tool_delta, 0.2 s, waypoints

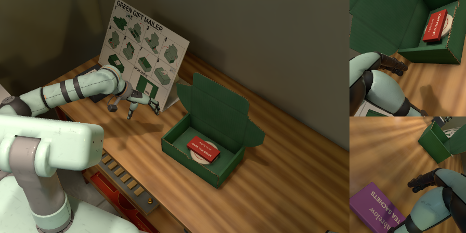R 439 977 335, -2 100 1, -72 -3 70, 81, tips 13 -11 103, 18 89 104, 3 90 105. L -122 924 799, 0 100 -1, -97 -1 -22, 81, tips 13 10 103, 18 -89 104, 4 -90 106. Base. Camera 1865, -1 76 65, 100 1 0

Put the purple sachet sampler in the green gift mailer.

R500500508500500502500t500500500i500500500m500500500 L500500500t501500499m500500500 B500500500
